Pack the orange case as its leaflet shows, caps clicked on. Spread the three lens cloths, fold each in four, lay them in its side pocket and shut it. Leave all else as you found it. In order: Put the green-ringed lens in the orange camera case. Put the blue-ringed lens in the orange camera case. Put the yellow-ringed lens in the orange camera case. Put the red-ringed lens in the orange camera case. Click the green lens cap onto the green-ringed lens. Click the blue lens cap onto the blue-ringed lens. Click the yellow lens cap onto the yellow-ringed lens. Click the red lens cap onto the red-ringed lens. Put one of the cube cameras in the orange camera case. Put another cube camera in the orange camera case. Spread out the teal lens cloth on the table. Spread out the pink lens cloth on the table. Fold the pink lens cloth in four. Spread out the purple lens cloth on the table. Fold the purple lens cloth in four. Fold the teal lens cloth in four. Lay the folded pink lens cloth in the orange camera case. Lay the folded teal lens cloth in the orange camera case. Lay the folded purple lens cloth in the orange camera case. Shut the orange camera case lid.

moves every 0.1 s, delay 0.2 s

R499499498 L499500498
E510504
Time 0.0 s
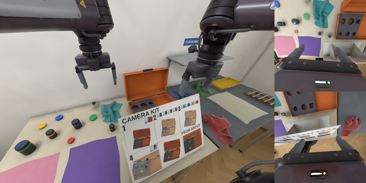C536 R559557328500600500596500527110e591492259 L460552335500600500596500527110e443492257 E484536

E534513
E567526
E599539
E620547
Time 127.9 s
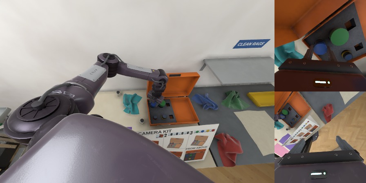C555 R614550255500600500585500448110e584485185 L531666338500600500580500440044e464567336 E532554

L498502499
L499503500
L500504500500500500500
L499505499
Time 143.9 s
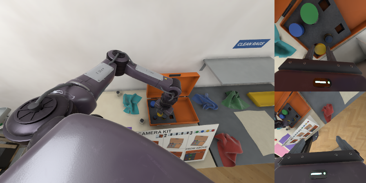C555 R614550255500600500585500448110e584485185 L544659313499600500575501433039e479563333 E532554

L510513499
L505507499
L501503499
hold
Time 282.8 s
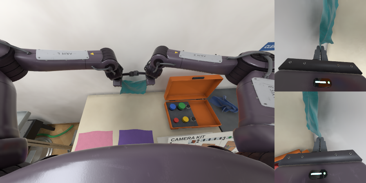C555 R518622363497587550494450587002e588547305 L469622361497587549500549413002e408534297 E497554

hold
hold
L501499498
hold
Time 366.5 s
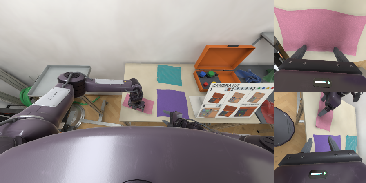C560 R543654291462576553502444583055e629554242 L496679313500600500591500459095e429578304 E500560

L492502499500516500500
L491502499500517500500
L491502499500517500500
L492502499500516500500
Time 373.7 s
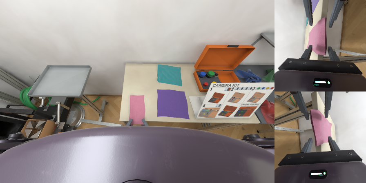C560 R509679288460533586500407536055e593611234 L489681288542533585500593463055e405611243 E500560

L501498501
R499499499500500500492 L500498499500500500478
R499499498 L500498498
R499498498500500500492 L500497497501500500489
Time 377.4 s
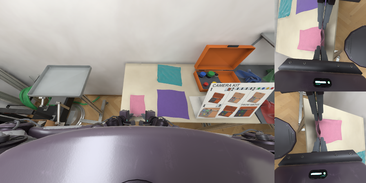C560 R508666297460580545501451587002e612594248 L490666298541580544498549413002e384590257 E500560

R500491508487499500500e495500519 L500491508487500500500
R500492509487500500500 L500492508487501500500
R500493509487500500500 L500493509487500501500
R501495510487500500500 L500495510486500501500
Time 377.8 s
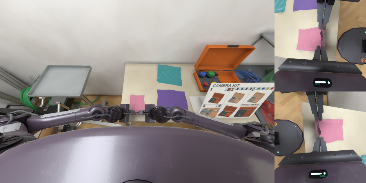C560 R508662302460587530501468595002e610594255 L490662302542586529498532405002e386587264 E500560

R501496510487500500500 L500496510486500500500
R500496511487500500500 L500497510487500501500
R500497511487500500500 L500497511488501501500
R500497511487499500500 L500497512488500500500
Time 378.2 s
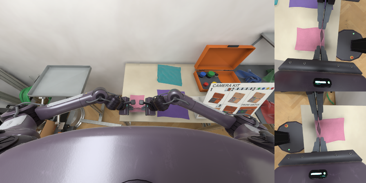C560 R508660307460591513502487599002e604596264 L490660307541591511498513401002e391588273 E500560

R500499513487499500500e484496528 L500499514487500500500
R500501516488500500500e485490531 L500501517488500501500
R500505520489500500500e485486532 L501504520489500501500
R500508522489500500500e483484533 L501508522489500500500
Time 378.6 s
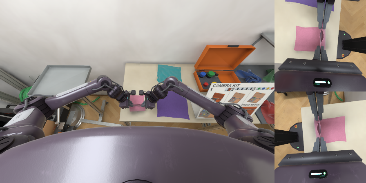C560 R508660314459591494501507600002e597594276 L490660314540591494498494400002e399588281 E500560

R501511523489500500500e481484532 L500512523490500500500
R501514524490500500500e477485530 L500514523490500500500e528495524
R501517523492500500500e472490525 L501517522491500500500e530488526
R500519521494500500500e469492522 L500519521493500501500e531486525
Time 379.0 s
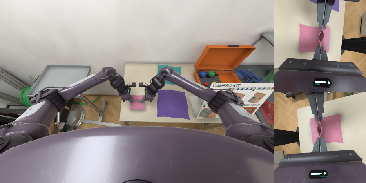C561 R509665324459589479501524597002e589587289 L490665324540589478498477403002e410587290 E500560

R500519517494500500500e469492520 L499519518495500501500e532491520
R501517514495501500500e470491518 L499517515496500500500
R501514511497501499500e473492514 L500514511497499500500
R501511508498500499500e475495510 L500511507498499501500
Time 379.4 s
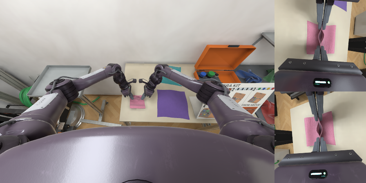C561 R509673332459586470501533594002e576584297 L490673333540586469498468405002e423583299 E500560

R500507504e480499506 L499507504499500501500
R500504501e486500503 L499504501
L500502499500500500500
hold
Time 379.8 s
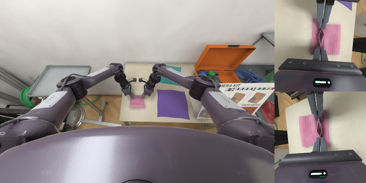C561 R509677335459586468501535594002e570583300 L490677336540586467498465406003e430583301 E500560

hold
R501500499500500500510 L500499499500500500510
R501499499501500500518 L500498499501499499518
R500497498 L500497499
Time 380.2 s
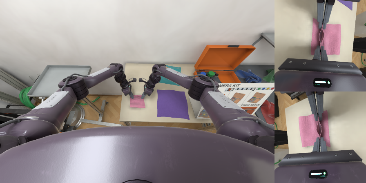C561 R509677336459586468501535594002e569583300 L490677336540586467498465406002e431583301 E500560

R500496498500500500520 L500496499501500500520
R500495501502500500500 L500494501502500500500
R500494505504500500500 L500493504504500500500
R500492507507500500500 L500491508507500500500
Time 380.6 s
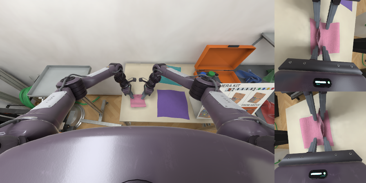C561 R509676336459586470501533594022e571583300 L490676336540586469499467406022e428583300 E500560

R500489510512500500500 L500489510511500500500
R501486510515500500500 L500486509515500500500
R501482509516500500500 L500482509517500499500
R500480506517500500500 L500479506517500499500
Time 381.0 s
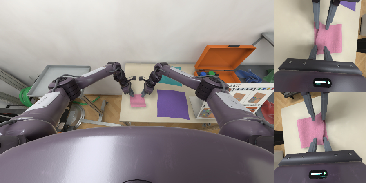C561 R509671340459590484501518598022e580582297 L490671341540590483499482402022e419582298 E500560

R500480503517500500538 L500480502516500500537
R503486500510500499500 L500487499511502501500
R508494498503500497500 L499496497504504503500
R516497498500500493500 L499500495501507507500
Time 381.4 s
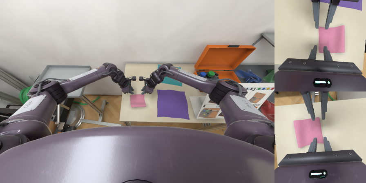C560 R510664343460592504501496600022e591580293 L490663343540592503497505400022e408581294 E500560

R523496497499501490500 L498500492501511511500
R527494495498501489500 L498498490501513512500
R529494494498500488500 L497498490502512512500
R528494495498500488500 L496498490502512512500
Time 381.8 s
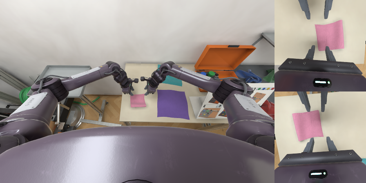C561 R519662341473596503502497600058e593577293 L489663340527596500482505402051e412578297 E500560

R527495495498500488500e497488508 L497498490501513512500
R526495494498500488500e498485509 L497498491501513513500e522487514
R526495491499500488500e499484508 L498499491502513512500e522483515
R524497487499500491500e504485503 L501499491502514508500e518484512
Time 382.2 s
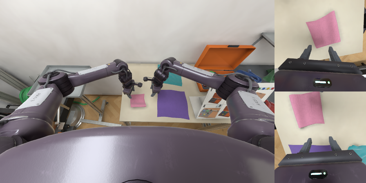C561 R531660340491600501501500600060e594572296 L488663336508600499462502407059e420574303 E500560

R522498484499500495500e510485499 L504500489501516504500e514486508
R520500480e514484495 L506502488500517502500e511492505
R519501476500500499500e517489491 L508503488500518500500e509497503
R518502475e518496487 L508503489500518500500
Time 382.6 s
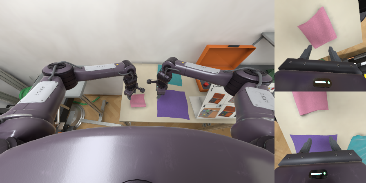C561 R541660333500600500501500600060e598565294 L489664332500600500441500419059e425568306 E500560

R517503474e518498485 L509503489500518500500
R517503474 L509503489500517500500
R517502474 L509502489500517500500
R516502475 L509502489500518499500
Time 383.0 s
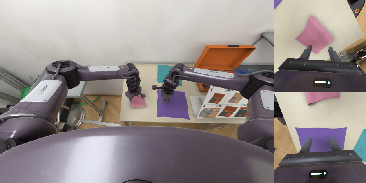C561 R549661322500600500501500600060e607563287 L493665328500600500421500438059e428568307 E500560

R515503476 L508503489500518499500
R511502482 L507504489500517500500
R506500489 L508503489500517500500
R502500495 L508504489500518500500
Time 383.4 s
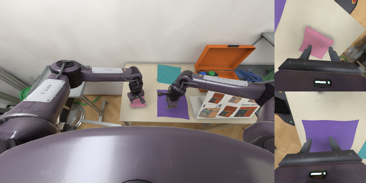C561 R556662313500600500501500600060e614562280 L497667323500600500407500462059e431568308 E500560

R500500498 L508506489500518500500
L507511491500517500500
L506516493500516499500
L505514495500512499500
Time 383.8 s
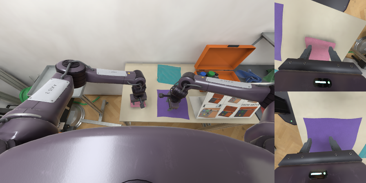C561 R557662312500600500501500600060e615562278 L501670319500600500401500489059e436568308 E500560

L502509497501507500500
Le502506498
hold
L499500499
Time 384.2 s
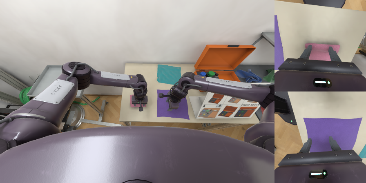C561 R557662312500600500501500600060e615562279 L503675318500600500400500502059e438571308 E500560

hold
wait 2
L499498499
L498498499
L498499499
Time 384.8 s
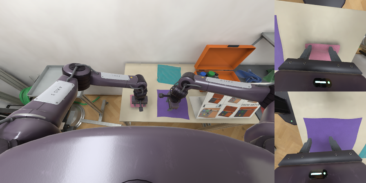C561 R557662312500600500501500600060e615562279 L503675318500600500400500501059e438571308 E500560

hold
hold
L500501500500499500497
L501503501500497500500
L502505501500496500500
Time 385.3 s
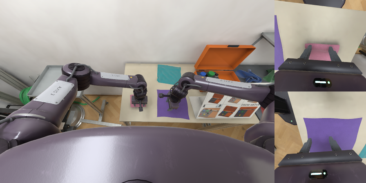C561 R557662312500600500501500600060e615562279 L503675318500600500400500501059e438571308 E500560

L503505501500496500500
L502505501500497500500
L501503500
L499502499
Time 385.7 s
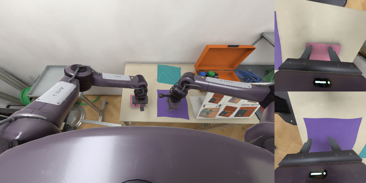C561 R557662312500600500501500600060e615562279 L504677319500600500400500495056e440573307 E500560

L499501499
L499501499
L499502499
hold
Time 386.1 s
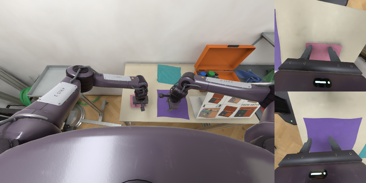C561 R557662312500600500501500600060e615562279 L504678319500600500400500495056e440573307 E500560

hold
L498501499500499500500
L498501499500498500500
L498502499500496500500
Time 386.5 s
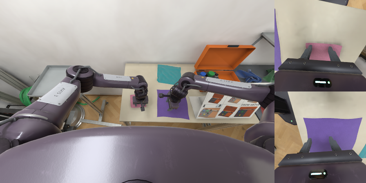C561 R557662312500600500501500600060e615562279 L504678319500600500400500495056e440574307 E500560

L497502500500493501500
L496501500500490501500
L496501501500487501500
L496502501500485501500
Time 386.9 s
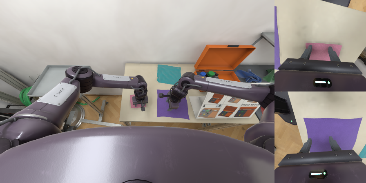C560 R557662312500600500501500600060e615562279 L504678320501600500401501487056e439575307 E500560

L495502501500483500500
L494501501500482501500
L495502501500482501500
L496502500500482501500
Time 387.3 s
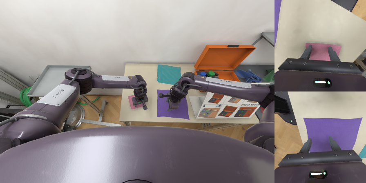C560 R557662312500600500501500600060e615562279 L503678320501600500407501464057e437577306 E500560

L495502500500482501500
L494502500500482501500
L494502500500482501500
L494503499499482501500
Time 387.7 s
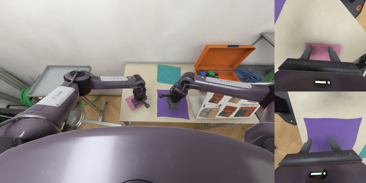C560 R557662312500600500501500600060e615562279 L502678321501600500420501441056e435579304 E500560

L493503498499482501500
L492502497500482501500
L492502496500483501500
L492503495499483501500
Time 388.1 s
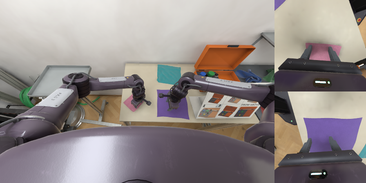C560 R557662312500600500501500600060e615562279 L500678321501600500438501421057e433581303 E500560

L492502493499484501500
L492502491499485501500
L492503490499485501500
L492503488499486501500
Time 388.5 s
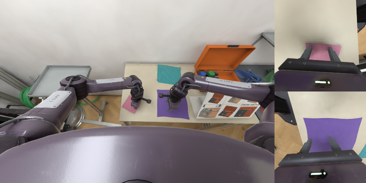C560 R557662312500600500501500600060e615562279 L498678319501600500459501409057e430584301 E500560

L492503485499488501500
L492502484499489501500
L493502482499489501500
L494502481499490500500
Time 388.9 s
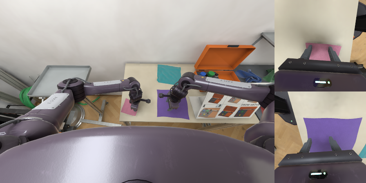C560 R557662312500600500501500600060e615562279 L496678314501600501478501402057e426586299 E500560

L495502480498492500500
L495502480498493501500
L496502481499494501500
L497502482499495500500
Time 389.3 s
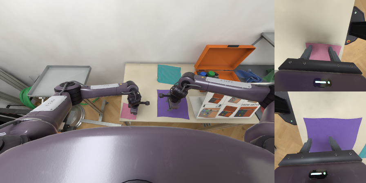C560 R557662312500600500501500600060e615562279 L494678307501600500492500400057e423588296 E500560

L497502484499496500500
L497503488
L498502492499499501500
L498502495
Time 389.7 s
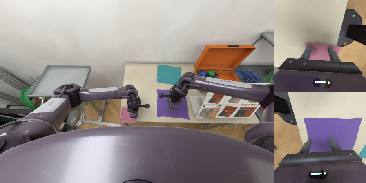C560 R557662312500600500501500600060e615562279 L494678301501600501498501400057e422590295 E500560

hold
hold
R498499498501500500495 L498502496
R497499496502500501500 L498502495
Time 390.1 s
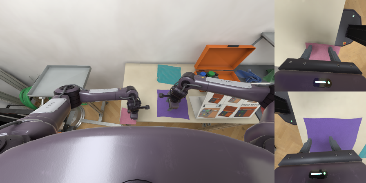C560 R557662312500600500501500600060e615562279 L493678300500600501499501400057e422590294 E500560

R495499492504499502500 L498502494
R493499490506499502500 L498502494e501496503
R490498487509499503500 L498500495e501493506
R487497485511499504500 L498497497e501492507
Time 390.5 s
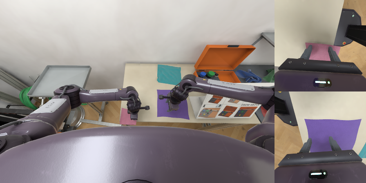C560 R555662309498600505500495600055e617562276 L493678298500600501499501400057e422590295 E500560

R487497483511499504500 L499492499e501488509
R487497483511498504500 L499487500499500500539e502484511
R487497483511498504500 L501488502e503485510
R486497483511499504500 L503490504e505488509
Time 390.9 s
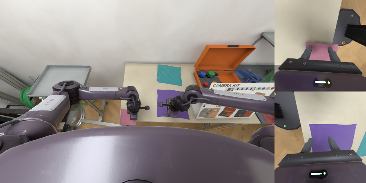C560 R550661302492597522499478598055e622562267 L493675298500600500499500400056e422584299 E500560

R486497484512499504500 L506488508e509485511
R486497484512498504500 L509486513e513481513
R487497484511499505500 L513489517500501500500e517481513
R488497485510499505500e502508483 L516495518500502500500e519488509
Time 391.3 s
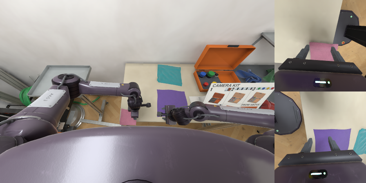C560 R544660295485591538499462592055e625562257 L496670302500600500499500400090e426578304 E500560

R488496485511498504500e499515488 L517498519500503500500e520496505
R488496485512499504500e495521493 L517499520500503500500e521497505
R489497486510499503500e493524496 L517500520499503500500
R491497489509499502500e493521500 L517500520500503499500
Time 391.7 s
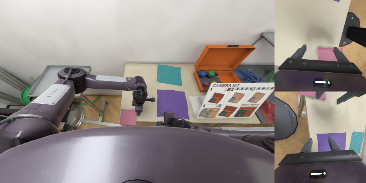C560 R539659289479584551500448585055e625568252 L504669311500600499495499400095e435574307 E500560

R494497493507500502500 L514499516500502499500
R496498495504500501500 L509499510500502500500
L504500504
R498499498501500500500
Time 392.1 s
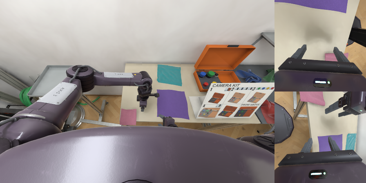C560 R536658285476578558501440580055e622574251 L510669318500600498491498400095e443573307 E500560

hold
hold
L499499499
hold
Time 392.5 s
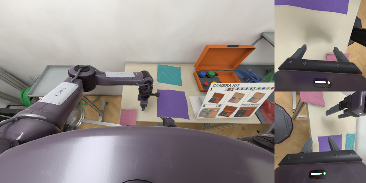C560 R536658285476577559501440580055e622575251 L510669319500600499491499400095e443573307 E500560

hold
R498500499
R497500498
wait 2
R499499499
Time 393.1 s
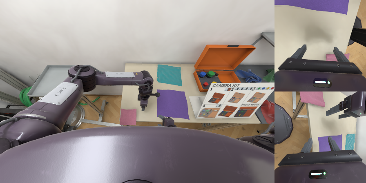C560 R536658285476577559501440580055e622576252 L511669319500600499491499400095e443573307 E500560

B500495500
B500485500
B499472500
B499462500
B499455500
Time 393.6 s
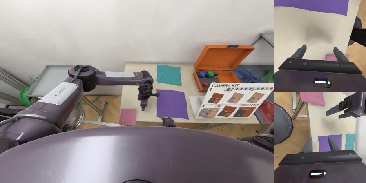C560 R537658285477578559501440580055e626576251 L512669319500600499491499400095e447573307 E500560

B499453500
B498456501
B499463501
B499473500
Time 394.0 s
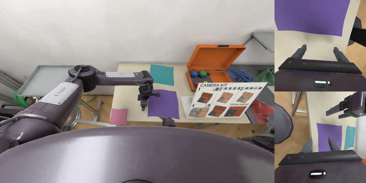C560 R535658285476577559501440580055e623575251 L510669318500600499491499400095e444573307 E500560

B500486500
hold
hold
hold
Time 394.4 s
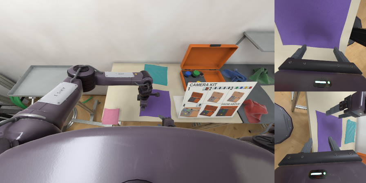C560 R534658285476577559501440580055e619576252 L509669319500600499491499400095e440573308 E500560

hold
hold
hold
hold
